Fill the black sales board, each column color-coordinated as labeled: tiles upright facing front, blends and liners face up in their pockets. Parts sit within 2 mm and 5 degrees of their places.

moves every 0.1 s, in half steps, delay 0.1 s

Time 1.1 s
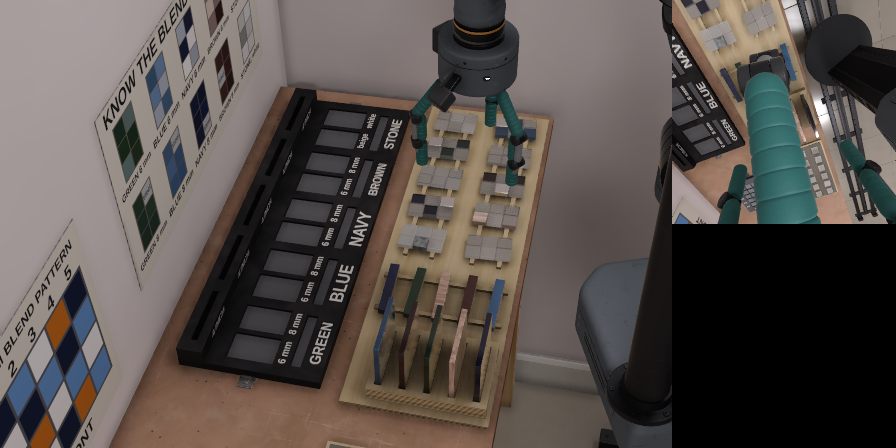C545 R533747530499600500599501511128e591668517

hold
B501500502
B502499507
B504498514
B507498522
B509496529
B511495535
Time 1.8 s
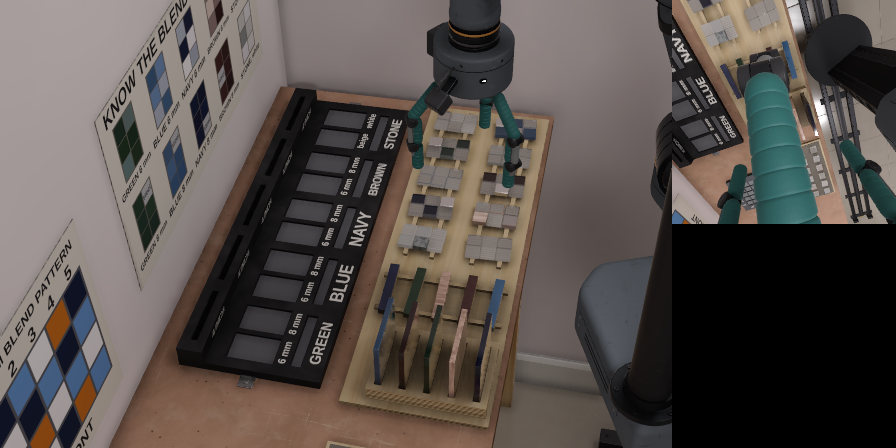C545 R531747528499600500599501515128e589668518

B513494541
B514492547
B517491554
B519489559
B520486564
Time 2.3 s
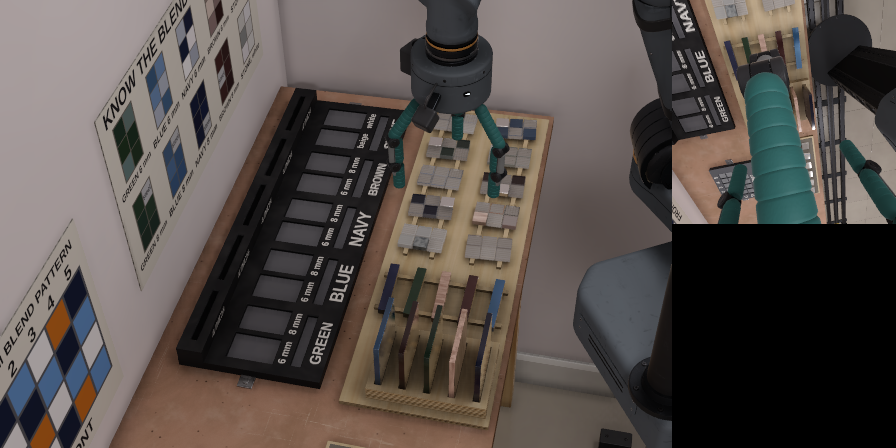C545 R524747521499600500595501532128e582668521

B521484567
B522482572
B522480575
B523478578
B522475580
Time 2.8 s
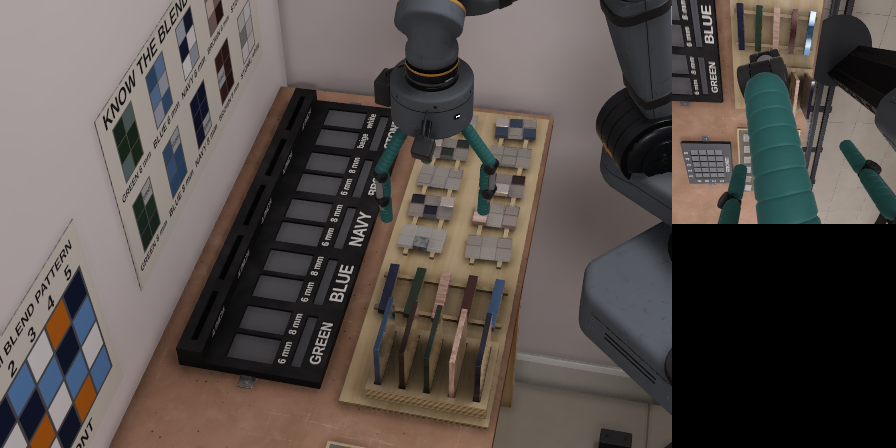C545 R517747509500600499583501556128e574668524

B520473581
B520471583
B518470583
B516469582
B513469581
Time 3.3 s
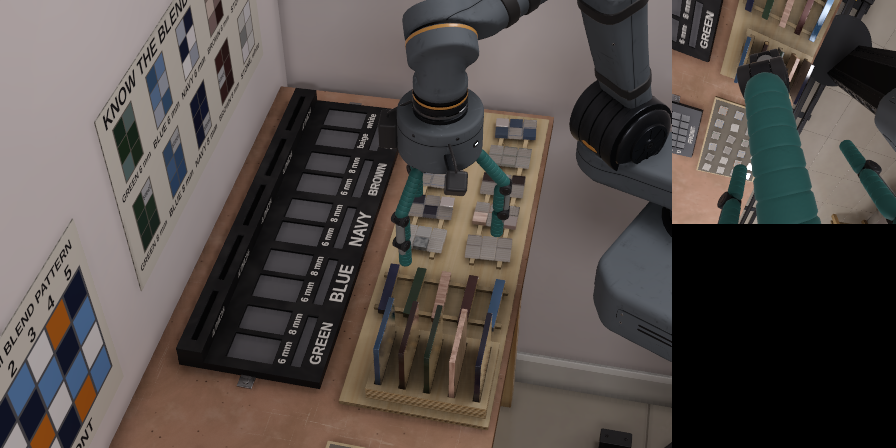C545 R520747493500600499562501579128e569668526

B511469580
B509470577
B506471575
B504472572
B503474567
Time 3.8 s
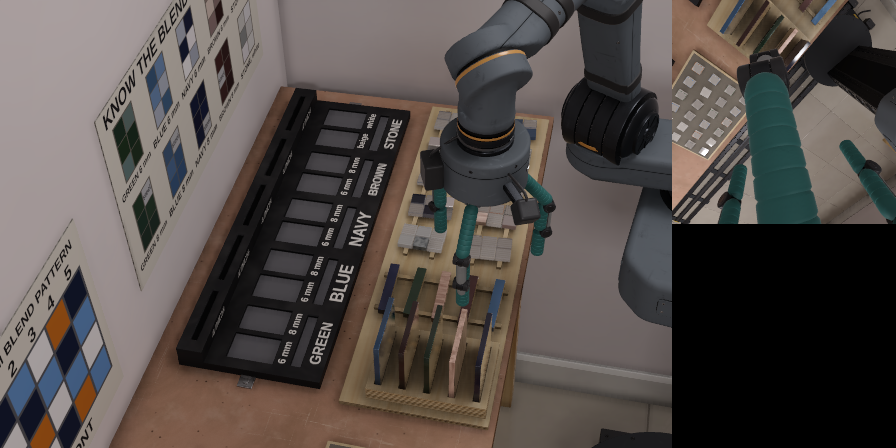C545 R533747479500600499535501594128e570668525

B501476563
B499479558
B499482554
B499484548
B498486541
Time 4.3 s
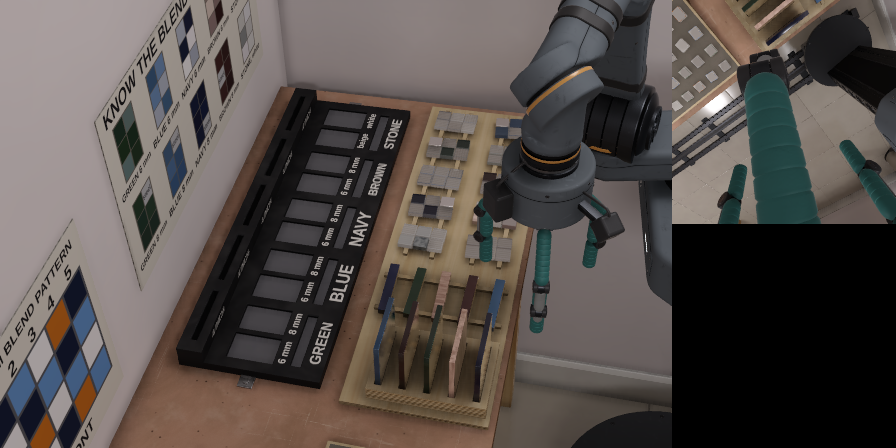C545 R549747469500600499512501599128e574668522

B498488535
B498491528
B498494521
B499496514
B500498507
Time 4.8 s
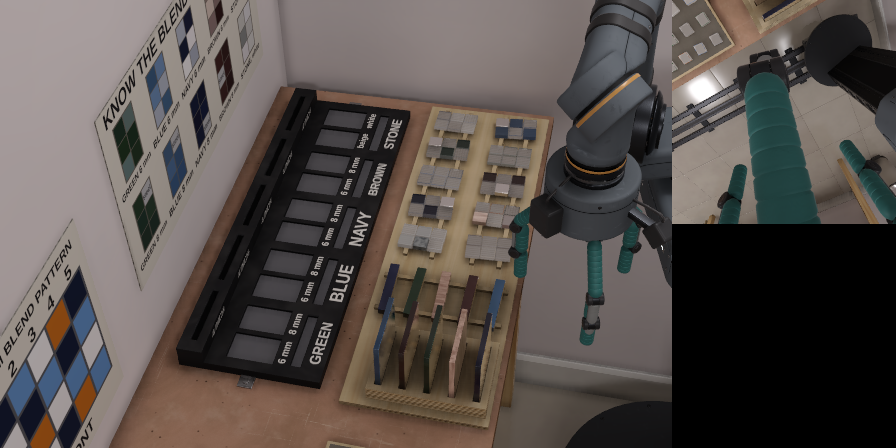C545 R559747465500600499500501600128e578668521

hold
hold
hold
hold
hold
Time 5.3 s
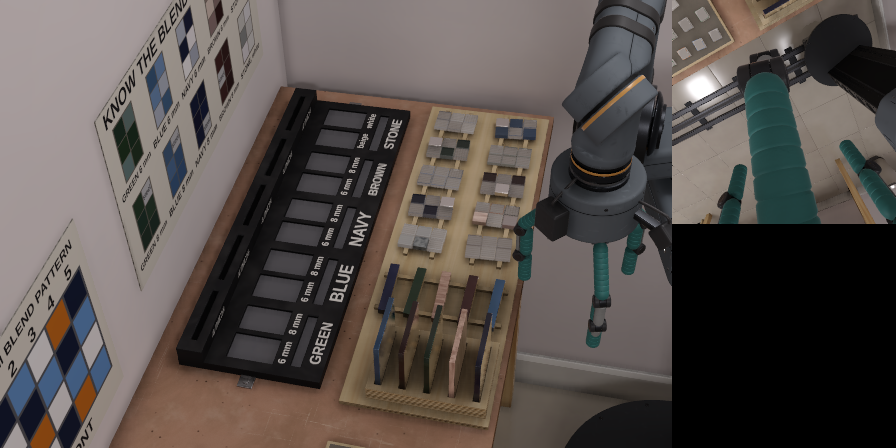C545 R560747464500600499499501600128e578668520

R500502500
R500510500e500510500
R500526500e500526500
R500540500e500538500
R500550500e500542500
R500552500e500542500
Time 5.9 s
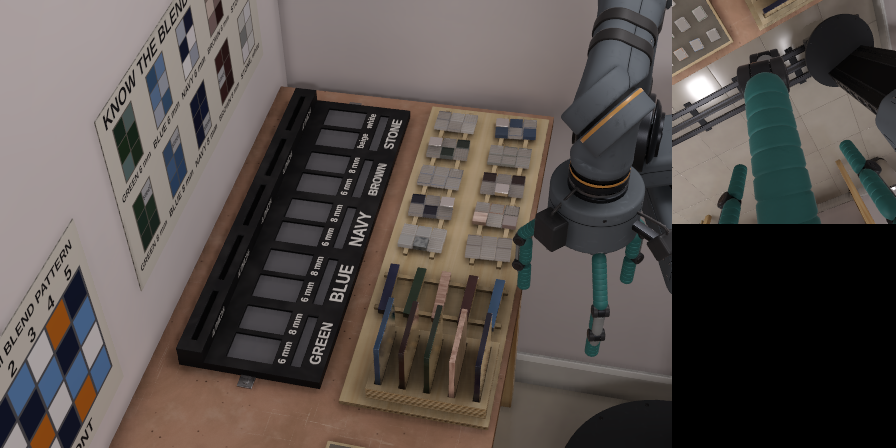C545 R560752464500600499499501600128e578672520

R500544500e500542500
R500540500e500542500
R500540500e500542500
R500532500e500540502
R500518500e500532502
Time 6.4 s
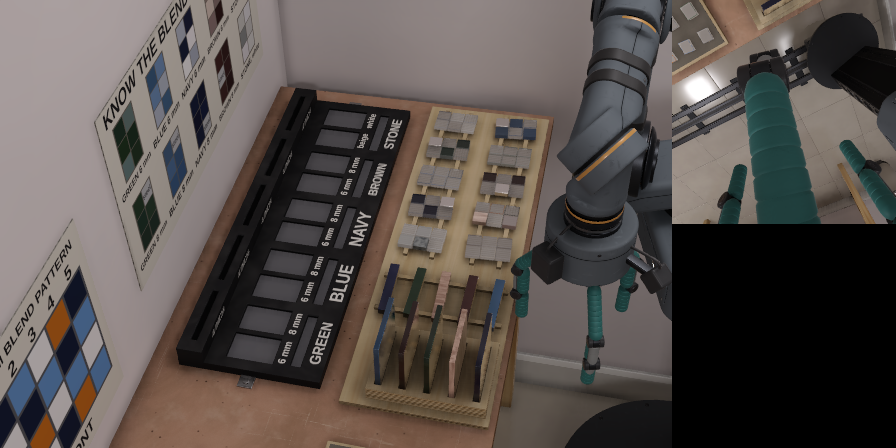C545 R560765464500600499499501600128e578684520

hold
hold
hold
hold
R500502502500500500460
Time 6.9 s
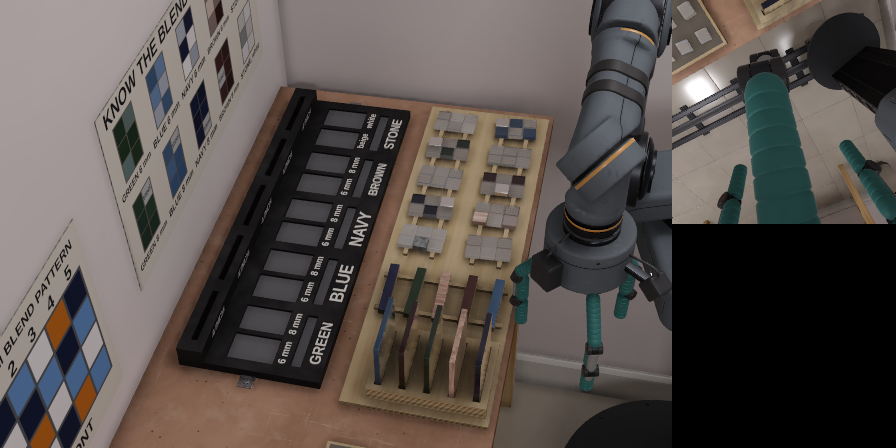C545 R560767464500600499499501600128e578688520

R498506512500504500460
R496510524500510502460
R493516541498516502460
R489522555497522504460
R488526565497528504466
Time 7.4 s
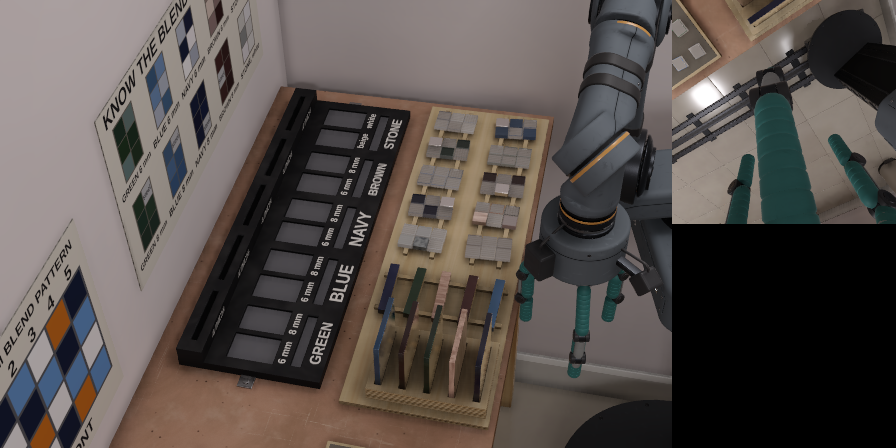C545 R559770471499600498508502600100e578687526

R489530567497532504500
R489530567495534503500
R488526565495536503500
R488524561497536506500
R489524557497534506500
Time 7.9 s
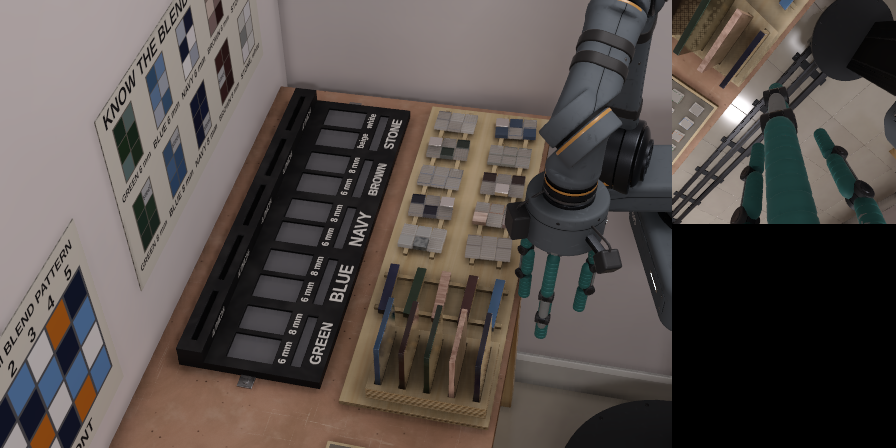C545 R555777487495600496536506593070e582686542

R491524555497534504500e507500544
R491524557497534504500e506500541
R491522557497534504500e510500538
R490522553497534504500e513500534
R490522551497534506500e513500530
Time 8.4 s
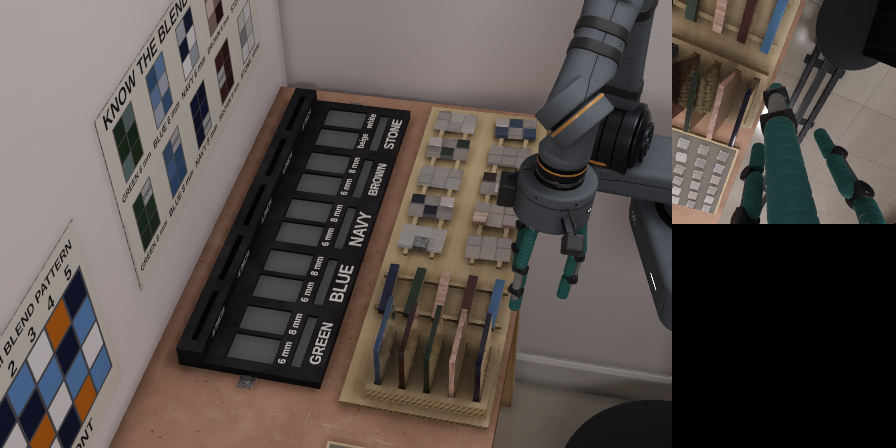C545 R552785504489599495567511574070e585686554

R490522553497536506500
R491522553497534504500
R491522553497534504500
R490522553497536506500
R491522555497534506500
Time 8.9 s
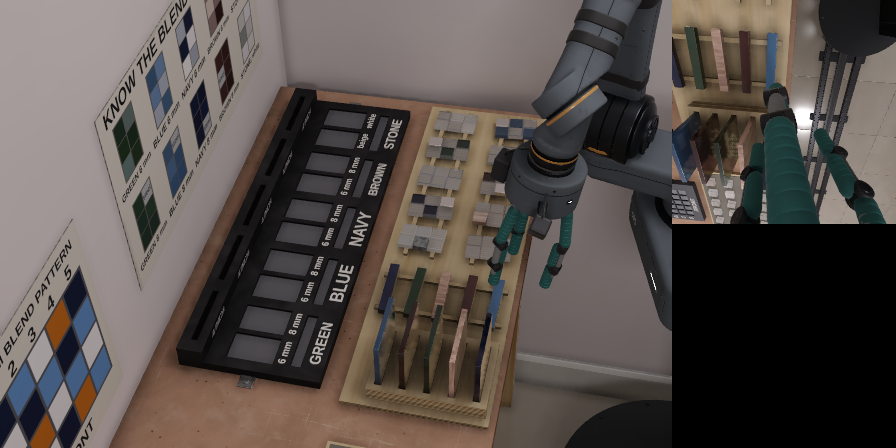C545 R549791519483599497587516547070e590686561

R491524555497534504500
R491524557497534504500e517502509
R491524557497534506500e519504509
R490524561497536506500e511500508
R490526563497534506500e522508501
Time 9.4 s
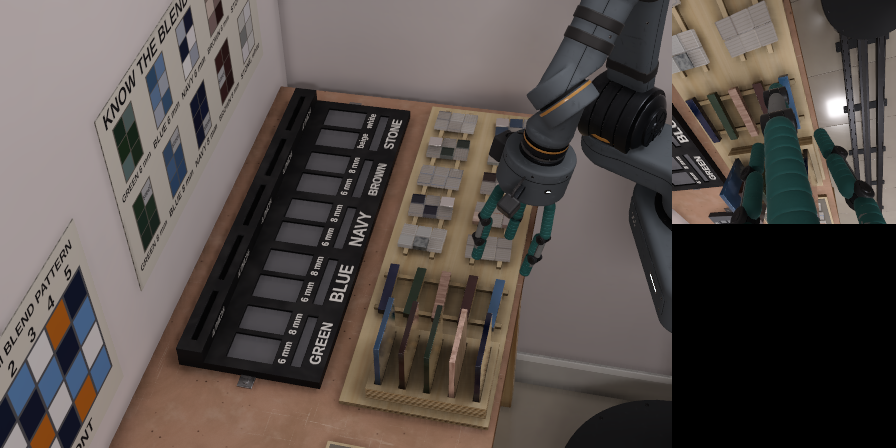C545 R547798535479598500597521515070e593687566

R489528567497534506500e522514501
R491538580495540505500e520520503
R489540583495538505500e509518509
R487534569497526504500
R488532553497516504500
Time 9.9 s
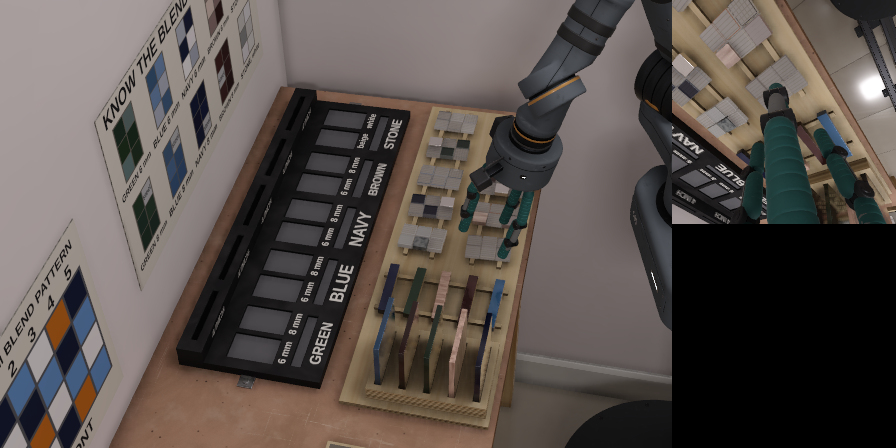C545 R543806554476597505595525483070e596690567

R494528536
R499522518
R499512506502500500500
hold
hold
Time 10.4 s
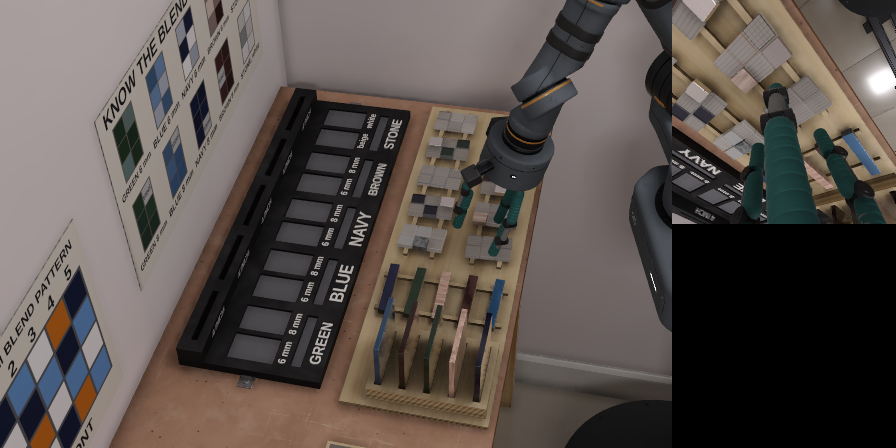C545 R542812560475597506594526478070e592693568

hold
R494510499
R490520496
R490522496
R496522499
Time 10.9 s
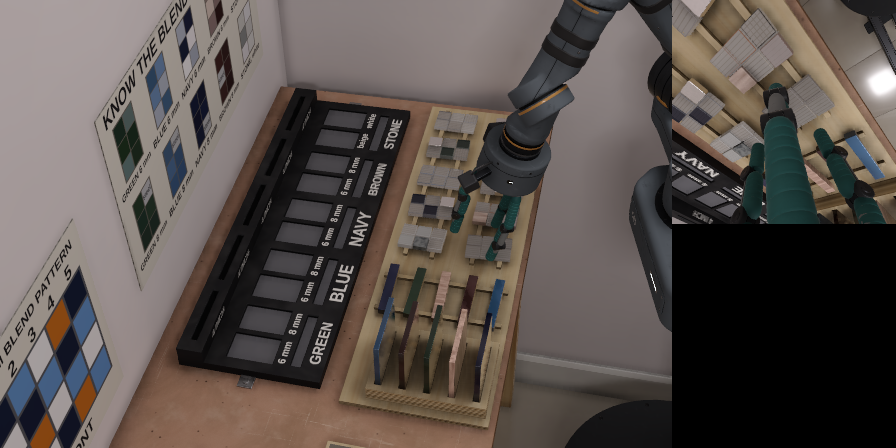C545 R541815560475597506594526479070e590694567

R500516500
R500508500
R500502500
hold
hold
R500500500500500500483
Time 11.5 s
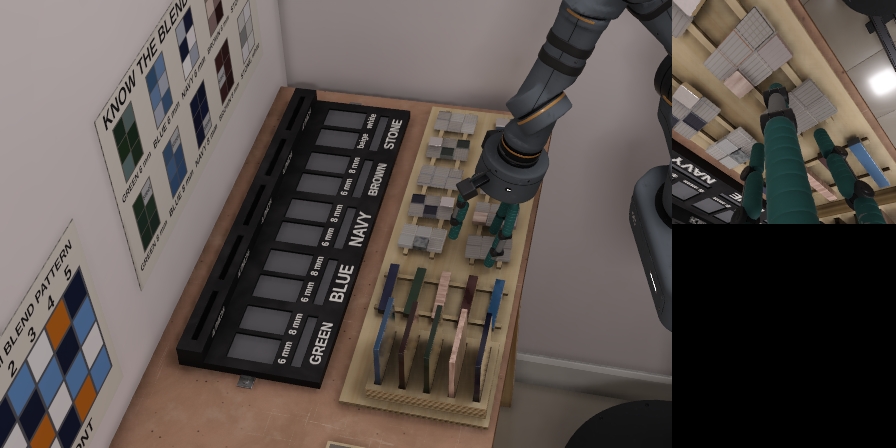C545 R540818560475597506594526479070e588697566

hold
hold
hold
hold
hold
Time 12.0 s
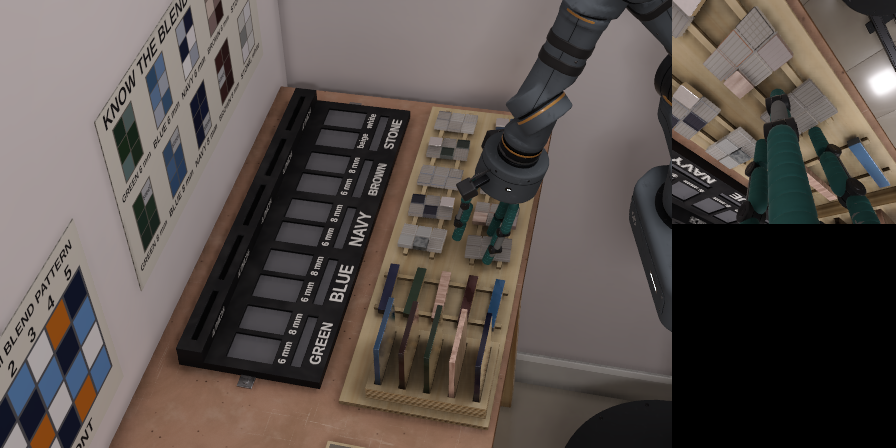C545 R540818560475597506594526479057e588697566

hold
R500500500500500500507
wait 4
R500488500
R498474502
R482462513
R462460524
R437474539
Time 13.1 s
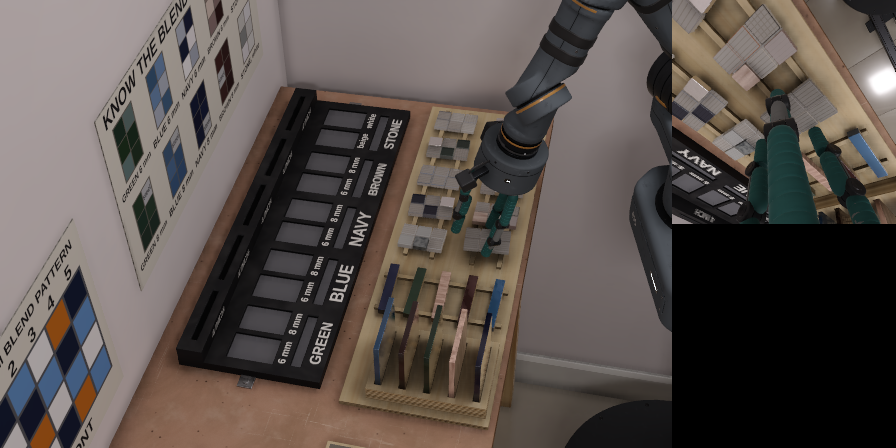C545 R539813561474597506594526479057e590694568

R419490552
R412498559502502500500
R409500560
R409502560502502502500
R409502560502504502500
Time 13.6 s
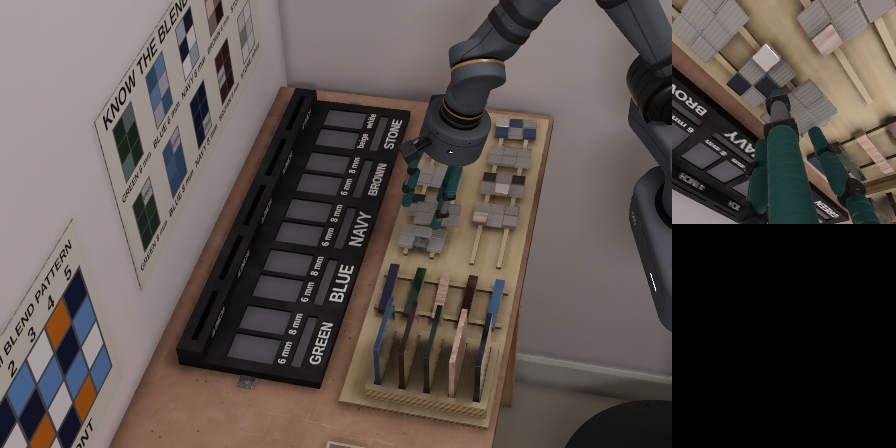C545 R520809573476597505594524478057e576696574

R409502560
R409502560502504502500
R409502560
R409502560504502503500
R409502560504502503500
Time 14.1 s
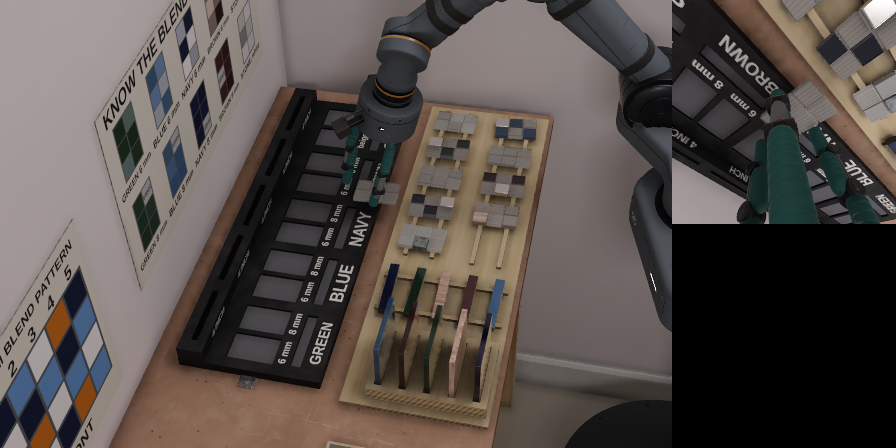C545 R493810590477597505594524475057e559705581

R412504557
R427510549501502504500
R445518538
R468522523
R486522510
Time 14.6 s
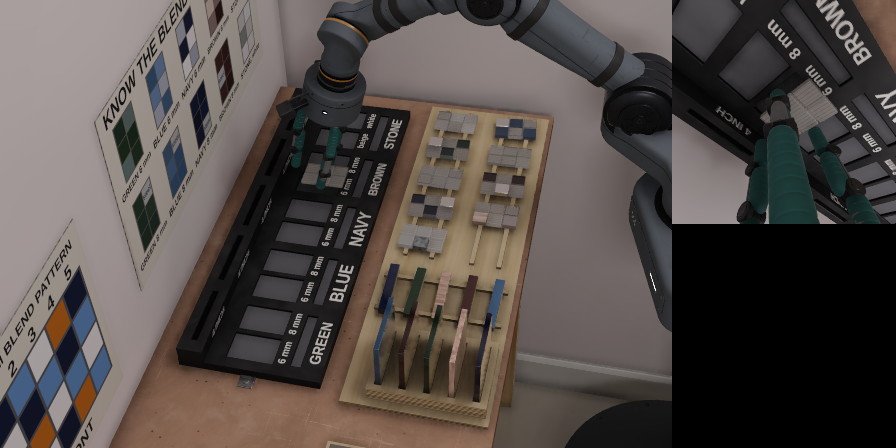C545 R473812604476597506593525473057e543717586

R497514504
R500504502502500500500
hold
hold
hold
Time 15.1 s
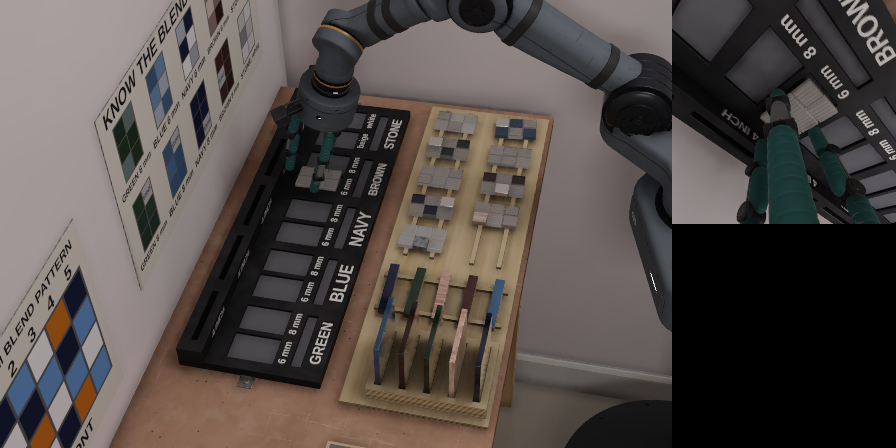C545 R471815605475597507593526474057e541719587

R500504500
R500508502
R500508502500502500500
R500504502
R500504500
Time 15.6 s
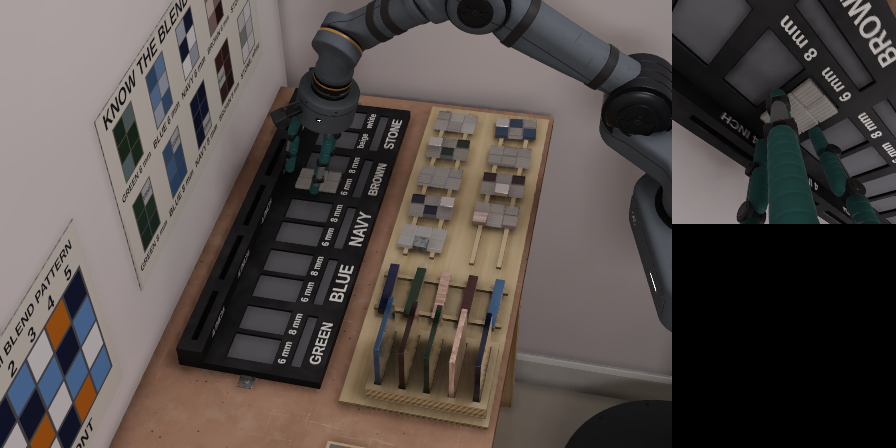C545 R471817605475597507593526473057e541720587

R500504500
R500506500
R500506500
hold
hold
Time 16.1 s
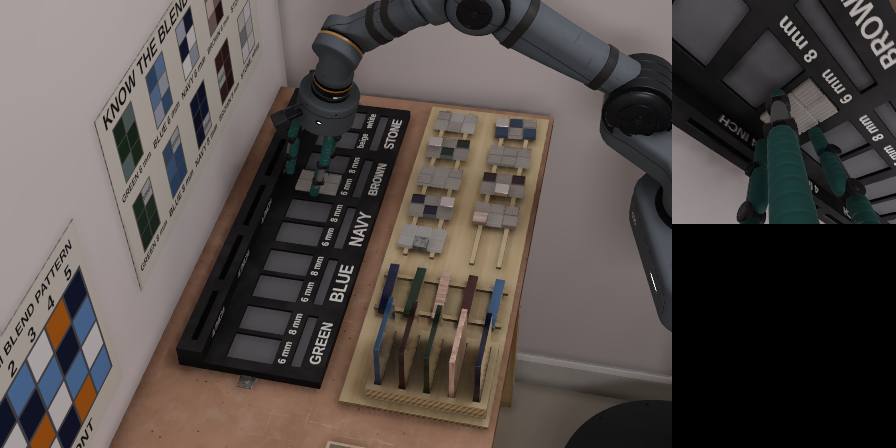C545 R471818605475597507593526473057e540721587

hold
R500500500500500498510
R500500500500500500505
R500500500500500500500
hold
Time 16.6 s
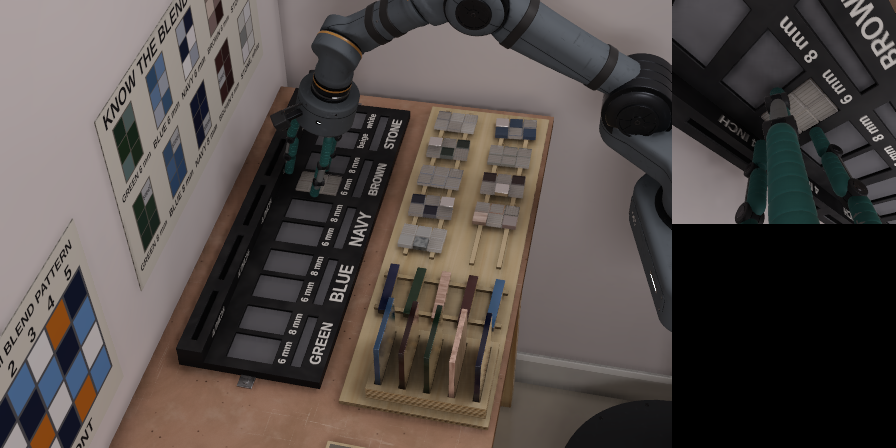C545 R471818606475597507593526473062e540721587

hold
hold
R500488500
R502474500
R514460500
R533456499500500500508
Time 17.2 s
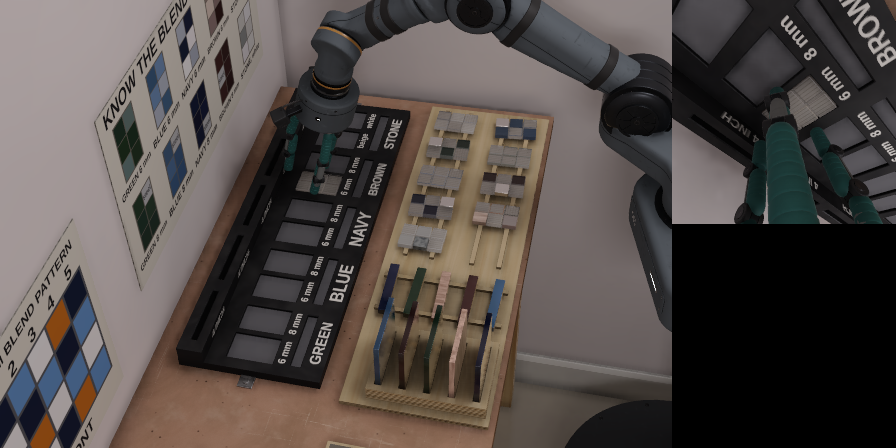C545 R471815605476597507593526473062e541719587

R561468500e558460505
R583484499
R595494499498498500500
R596498497
R596498497
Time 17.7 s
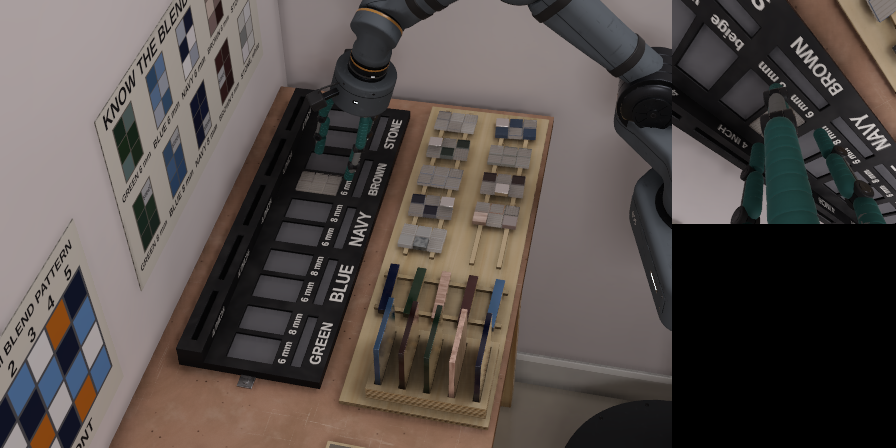C545 R488808605474596508593527474070e557708588

R598498497
R595500499498498498500
R591502498
R579506498
R561508500
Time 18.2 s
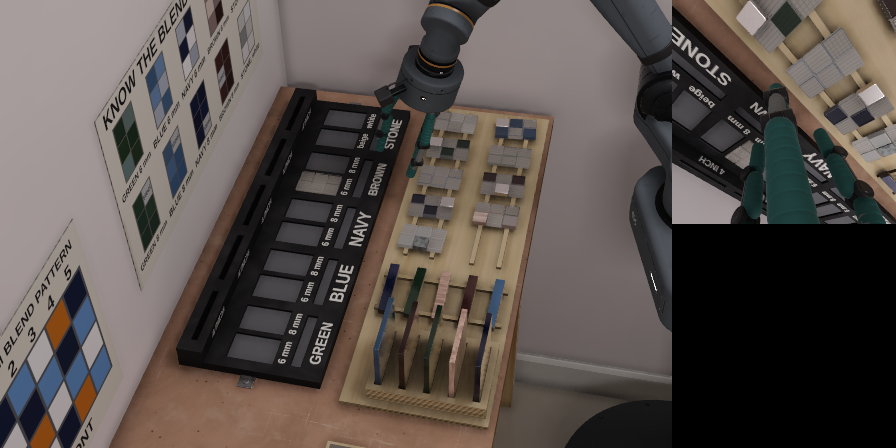C545 R514808605474596507593527475070e576698588

R537514498
R516518499
R506512499
R502504500
hold
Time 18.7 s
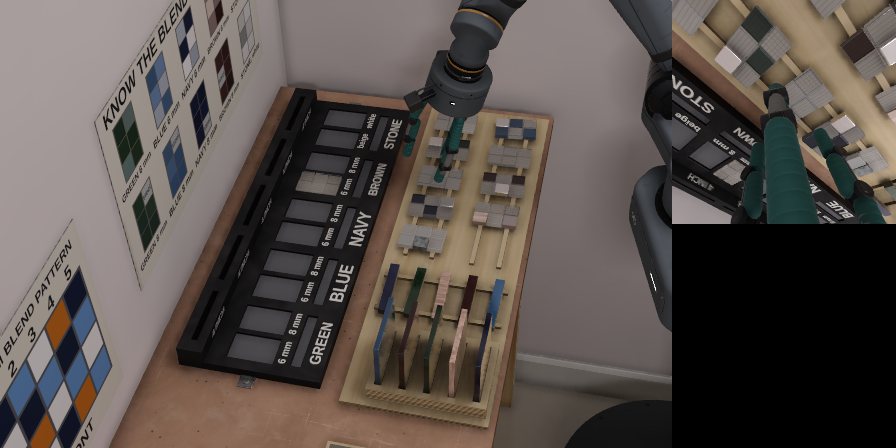C545 R524811605475597507593526475070e581697588

hold
R500512502
R500524502500502500500
R502528502
R502524500500502500500
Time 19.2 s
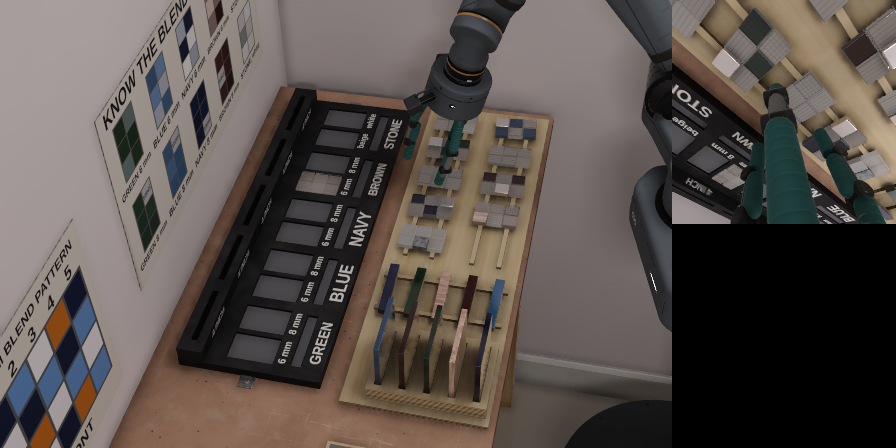C545 R524814605475597507593526474070e579698589

R500516500
R500510500
hold
hold
hold
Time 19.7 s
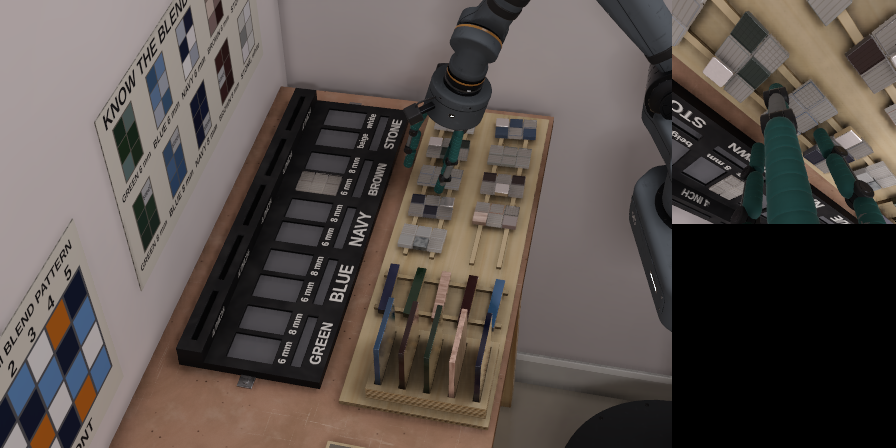C545 R524818605475597507593526473070e577700590

R500500500500500500484
hold
hold
hold
hold
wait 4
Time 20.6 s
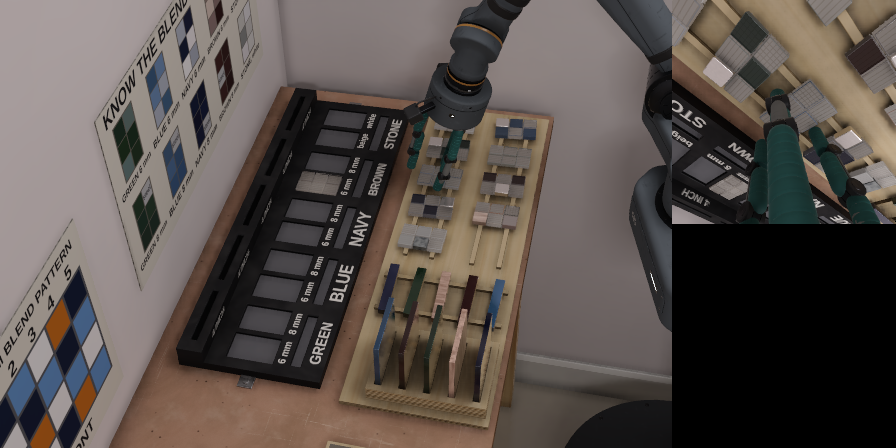C545 R524818605475597507593526473057e577700590

hold
hold
R500500500500500500507
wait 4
R498488500
R496474497
R484462487e518486487
R468458473
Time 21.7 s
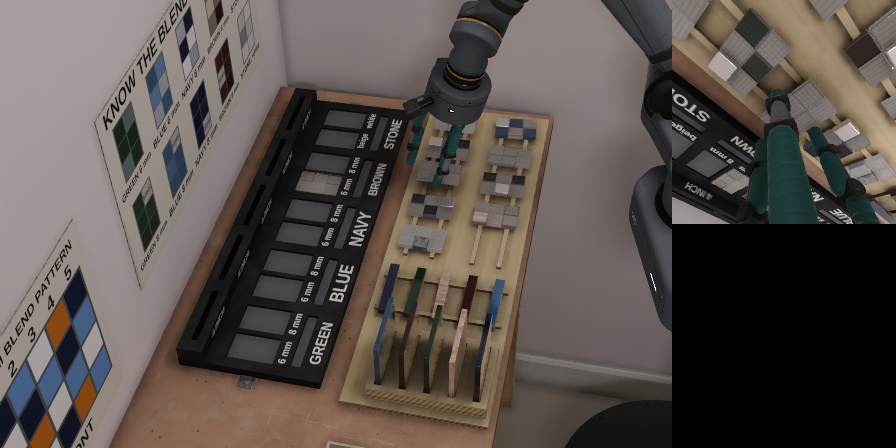C545 R523814605475597507593526473057e578699589

R446472455
R429490440
R419500434
R422502433
R422500433502498502500
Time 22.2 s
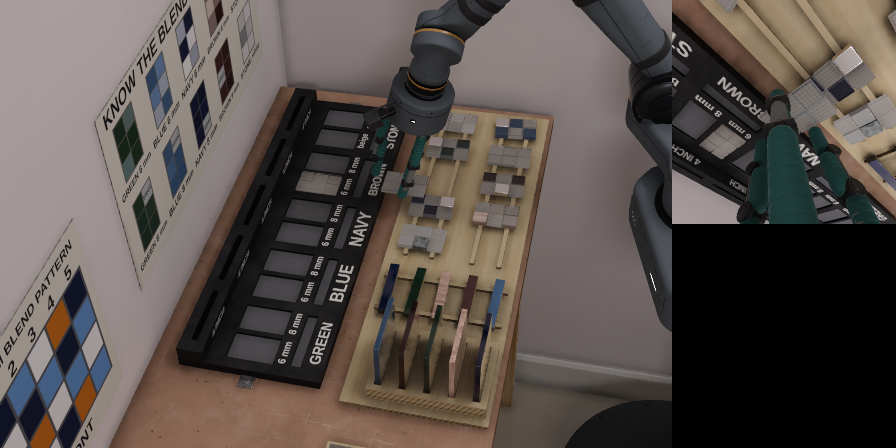C545 R506809590476597507593525473057e570699582

R421500435
R421502435
R420502433
R422500433
R422500433
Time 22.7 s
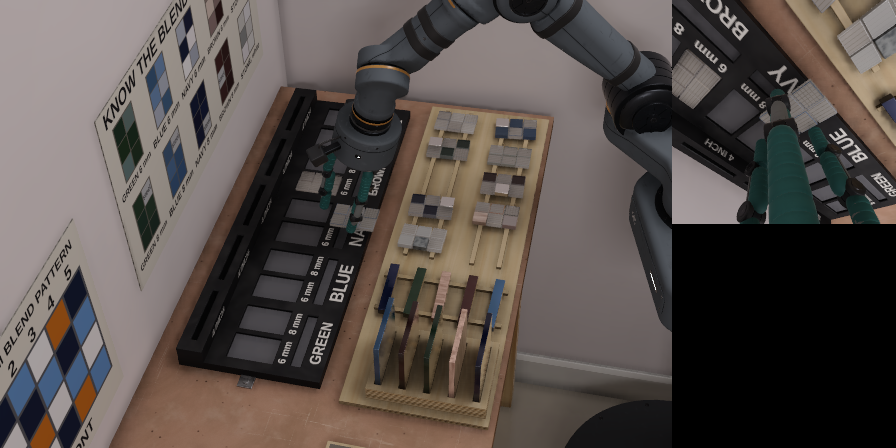C545 R484810571476597507593525474057e553705570

R422500433500498502500
R421500435
R421502435
R423504435
R436510445
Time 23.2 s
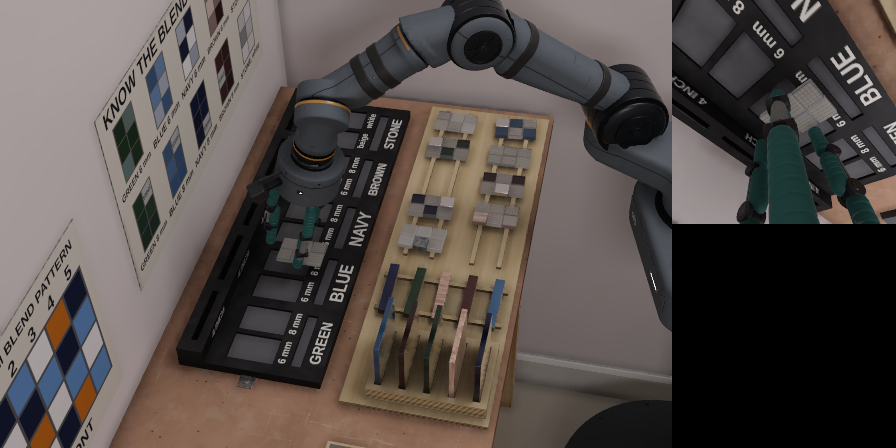C545 R463810553476597506594524475057e536714558

R452516460
R473520479
R491520493e492524499
R498512500e497514504
hold
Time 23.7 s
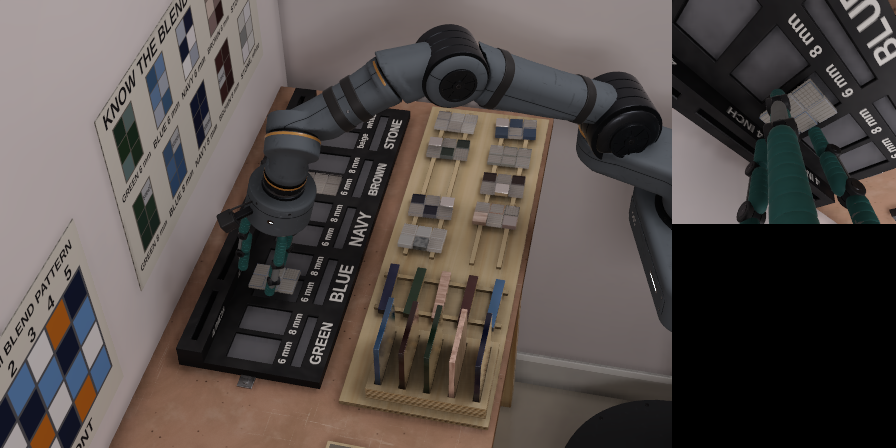C545 R454815545476597507593525475057e527724550

hold
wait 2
R500500500
R503504496
R505506495
R503508492500498500500
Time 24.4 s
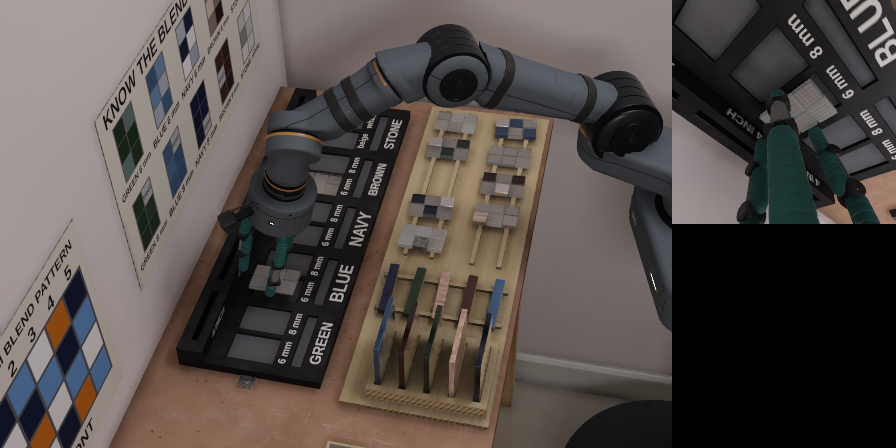C545 R454815545475597506593526475057e527724550

R503508494
R503510496
hold
R500504500
R500504500
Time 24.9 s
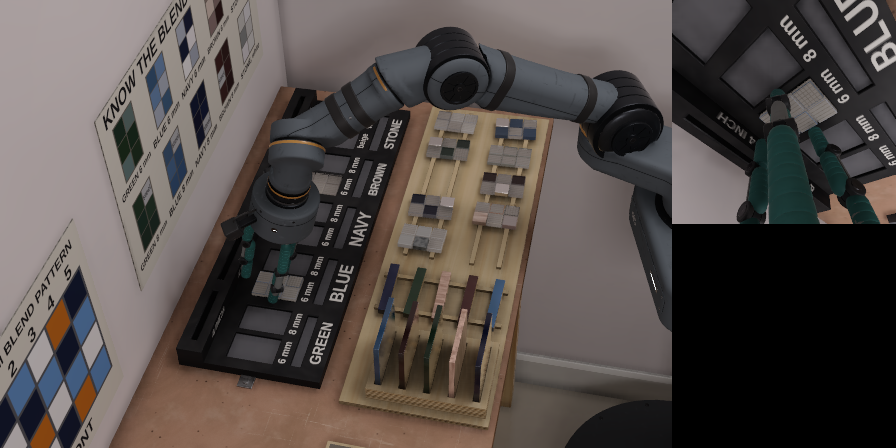C545 R455817544475597506594526475057e527724550

R500504500
hold
hold
R500500500500500500510
R500500500500500500505
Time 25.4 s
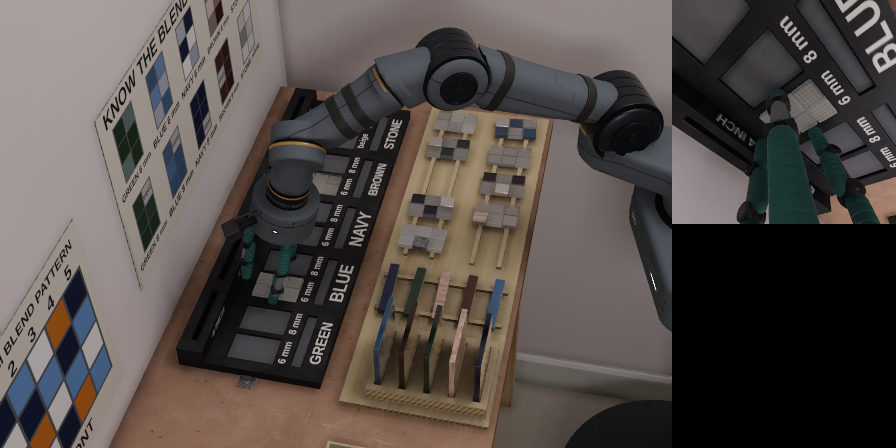C545 R455818544475597506593526475057e527725550

hold
hold
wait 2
R500488500
R502472502
R516458513
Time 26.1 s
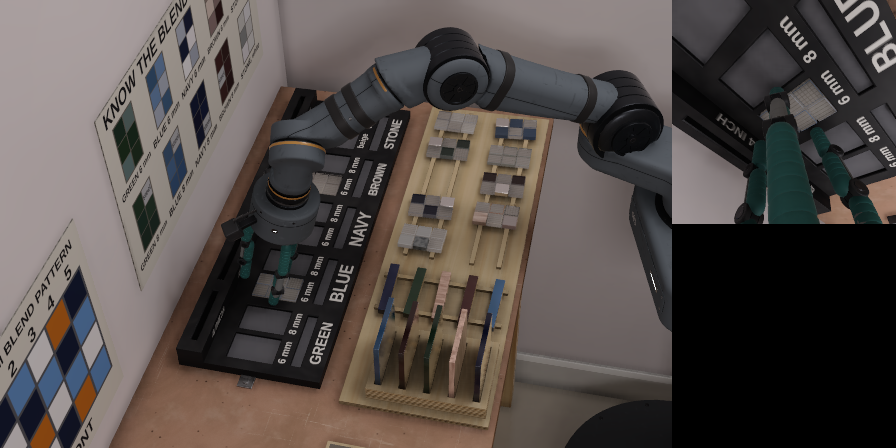C545 R455817544475597506594526475062e527724550

R536454526500500500508
R562468544
R582488558
R591498563
R591498563
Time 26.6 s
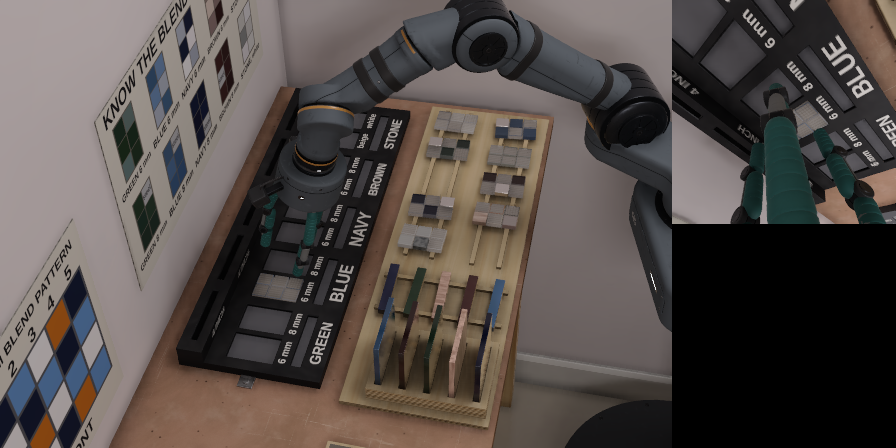C545 R465809551474596506593526476070e539713557

R591500563
R591500565
R591500565
R591498563
R591500563499498496500
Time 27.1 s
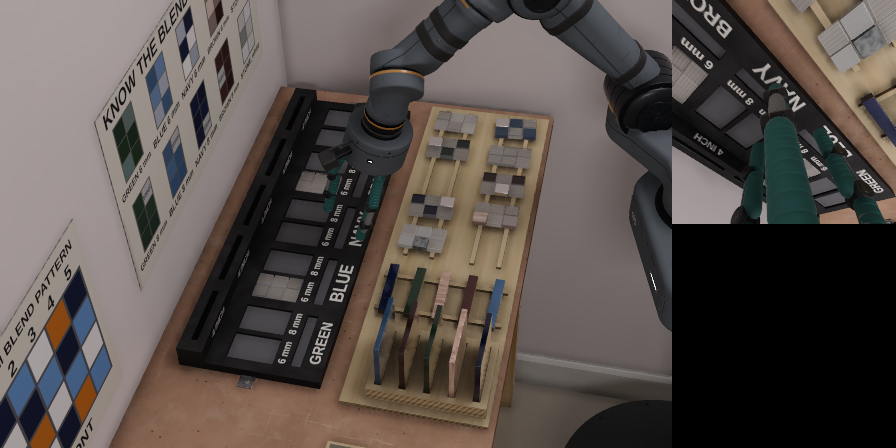C545 R492808571474596506593527476070e559702570

R589500563
R591500565500500498500
R591498563e574484534
R590498561e570490533
R589500563
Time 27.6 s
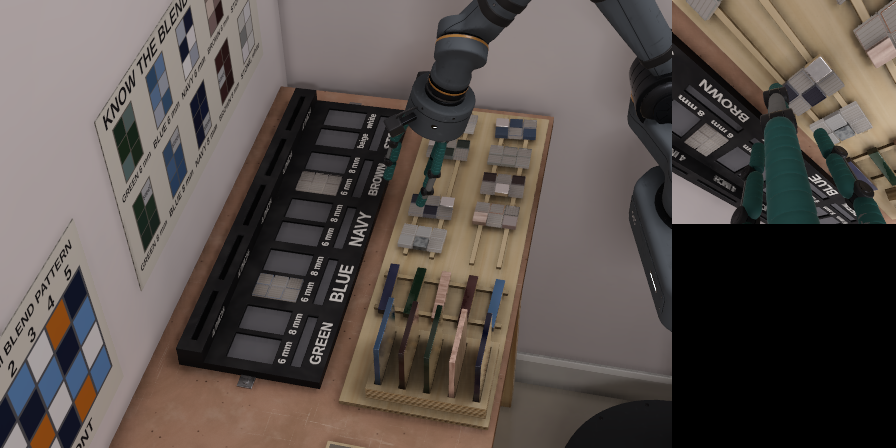C545 R517808588474596506593527476070e578695580

R589500563
R589500563498498498500
R591500563
R587500563
R573504552
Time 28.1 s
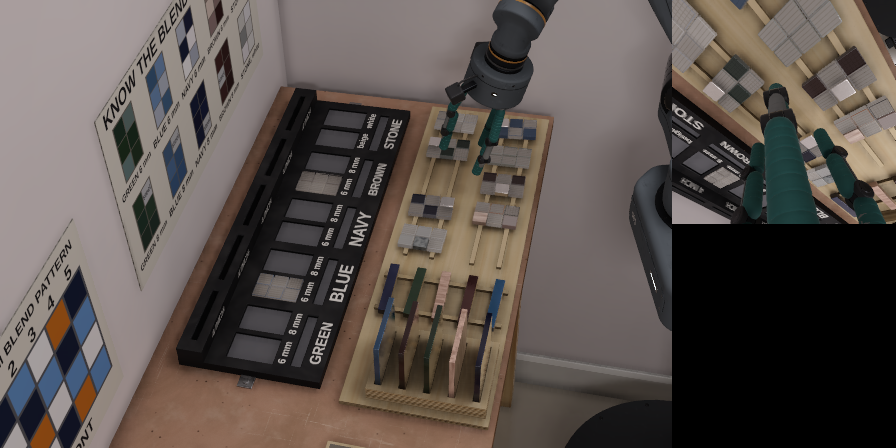C545 R542808606474597506594526477070e598692588

R557510539
R536516526
R518518513
R507512505
hold
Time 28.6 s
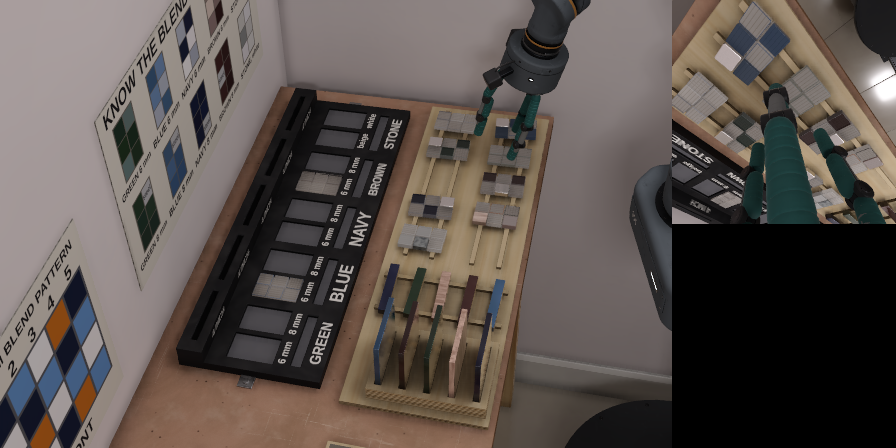C545 R556811616475597506594526477070e605693593

R500500500
hold
R498502500
R498512502500502500500
R497522504
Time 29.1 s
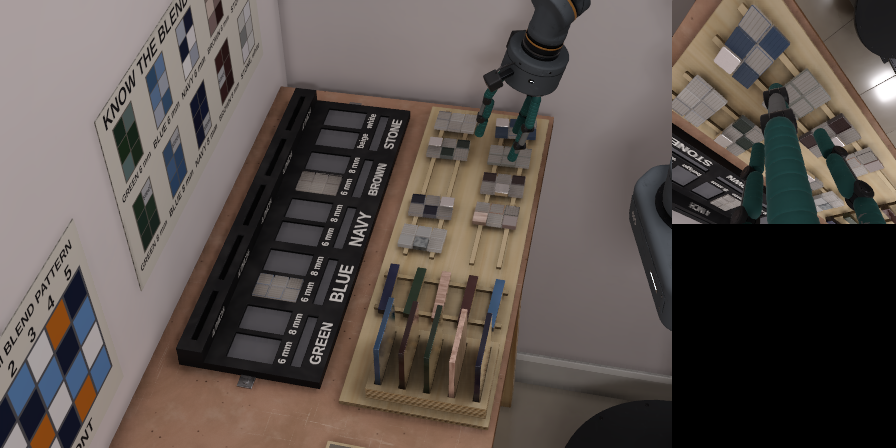C545 R556811616475597506594526477070e605693593

R497526504500502500500
R498524502e478508511
R500516502e482506509
R500510500e491502505
hold
